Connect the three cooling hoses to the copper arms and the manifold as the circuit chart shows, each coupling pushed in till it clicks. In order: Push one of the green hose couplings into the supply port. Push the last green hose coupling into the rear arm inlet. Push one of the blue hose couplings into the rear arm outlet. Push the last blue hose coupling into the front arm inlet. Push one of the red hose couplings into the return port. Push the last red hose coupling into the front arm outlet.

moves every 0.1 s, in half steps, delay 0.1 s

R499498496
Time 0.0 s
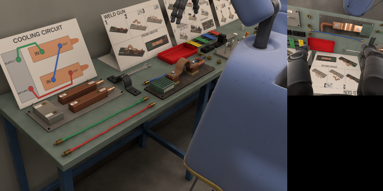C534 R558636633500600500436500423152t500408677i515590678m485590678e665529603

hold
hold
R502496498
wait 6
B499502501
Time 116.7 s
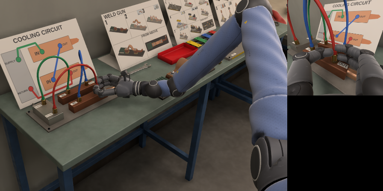C534 R455693554404512524525502597005t500484658i515507659m485516660e597591516

R502516500502500500500
R504520497506500499500
R504522499508500499500
R502516500506500499500
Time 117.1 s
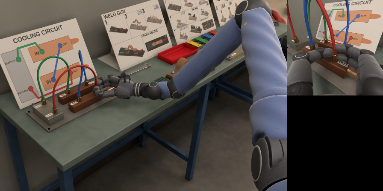C534 R455694554404511524525500597005t500484658i515507659m485516660e597593516

R502516500
hold
hold
R502506498
R500498498t500516491
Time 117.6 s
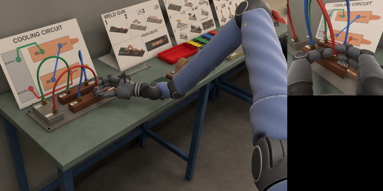C534 R455694554404511525525498597005t500484658i515508659m485516660e597594517

R499496496t500510493i500495496m500490494
R499496496502500500500t500499498i500507500m500500498
Rt500491500i500515501m500507499
Rt500490502i500515502m500509500
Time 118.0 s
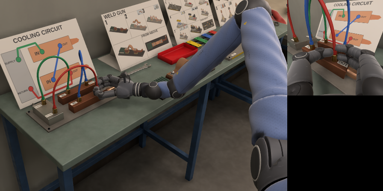C534 R455694554404512525525498597007t500484658i515510658m485516660e597592516

R502498498t500490502i500512502m500508500
Rt500496501i500505501m500504501
Rt500500499i500501500m500501500
Rt500501500m500499500
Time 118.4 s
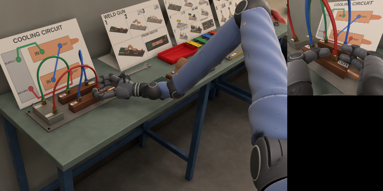C534 R455695554404512525524498597029t500473659i515525660m485525660e597592516

Rt500501500m500499500
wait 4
R504494497
hold
hold
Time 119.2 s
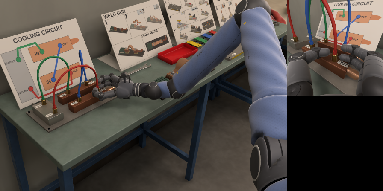C534 R455694554404512525525498597027t500474659i515525660m485524660e597592516

hold
R502496498
R502494498t500504500i500496500m500496500
Rt500505500i500495500m500495500
Ri500495500m500495500
Rt500503500i500495500m500495500
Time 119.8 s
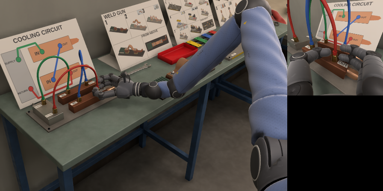C534 R455694554404512525525498597020t500478659i515521660m485521660e597592516

Rt500503500i500495500m500495500
Rt500503500i500495500m500495500
Rt500504500i500495500m500500499
Rt500504500i500495500m500501500
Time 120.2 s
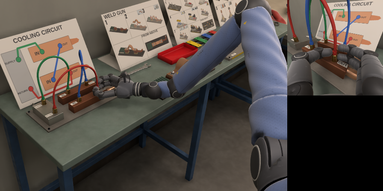C534 R455694554404512525525498597013t500481659i515516660m485517661e597592516

Rt500499500i500495500
Ri500495500
Ri500494499
Ri500494499
Rt500504498i500497498m500497498
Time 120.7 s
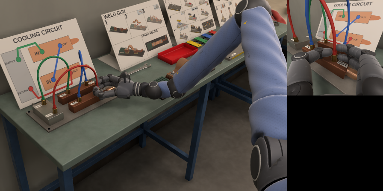C534 R455694554404512525525498597011t500481659i515511661m485518661e597592516

Rt500510495i500493496m500492496
Rt500516491i500488493m500487494
Rt500516490i500486492m500487493
Rt500516491m500487494
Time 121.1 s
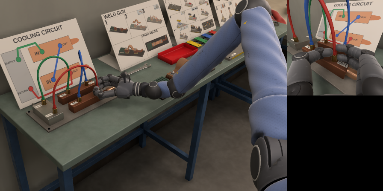C534 R455694554404512525524498597007t500483658i515510660m485516659e597592516

R504500497
R504506497
R502510498
R502514498i500487493
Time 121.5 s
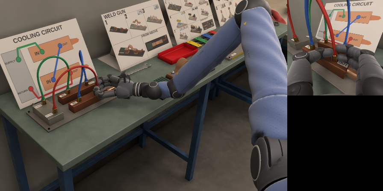C534 R455694554404511525524497597005t500484658i515509659m485516659e597592516

R502516498m500486494
hold
hold
R502504498
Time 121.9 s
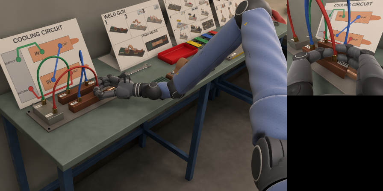C534 R455694554404511525524497597005t500484658i515509659m485516659e597593516

R501496496m500487494
R501494496t500510494i500493496m500492496
Rt500499498i500506499m500501499
R501496496t500491500i500514500m500507500
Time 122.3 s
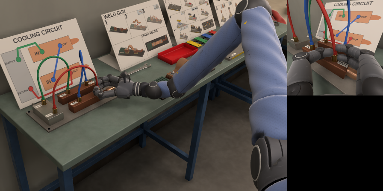C534 R455694554404512525525498597005t500484658i515509660m485516660e597592516

Rt500490501i500514500m500508500
Rt500491502i500511501m500508501
Rt500496501i500505501m500504501
Rt500499500i500501500m500501500
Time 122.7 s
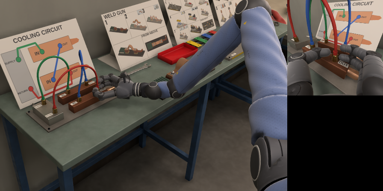C534 R455694554404512525524498597026t500475659i515523660m485524660e597592516

Rt500501500m500499500
Rt500501500
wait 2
R521488494
R542480488e498470490
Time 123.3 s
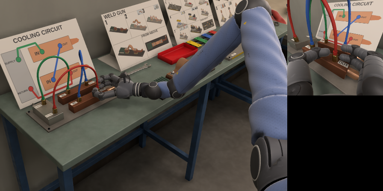C534 R455694554404512525525498597027t500474659i515524660m485524660e597592516

R559468481
R567460479t500495500i500504500m500505500
R574444472t500489502i500511502m500511502
R573430466
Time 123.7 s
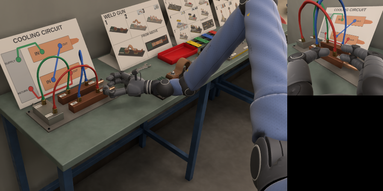C534 R469687550404512525525498597032t500472659i515526660m485526660e597581512

R560422460t500493501m500507501
R546422461i500503500e509430460
R531436470e506448466
R520456478e504468479
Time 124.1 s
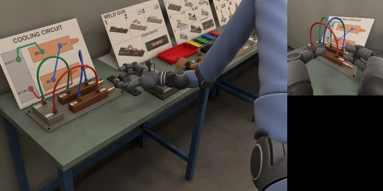C534 R481672542404512525525497597049t500463660i515535662m485535662e600562502

R512478488
hold
hold
hold
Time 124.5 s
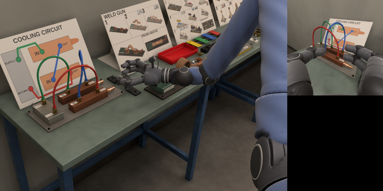C534 R483668540404512525525498597050t500463660i515536661m485535661e601556498

hold
hold
hold
hold
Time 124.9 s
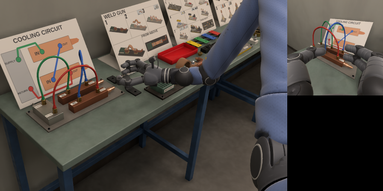C534 R483668540404512525524498597050t500463660i515536661m485535661e601556498

hold
R502496498
hold
hold
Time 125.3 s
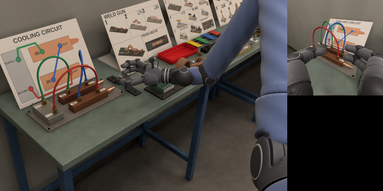C534 R483668540404512525524498597050t500463660i515536661m485535661e601556498

done
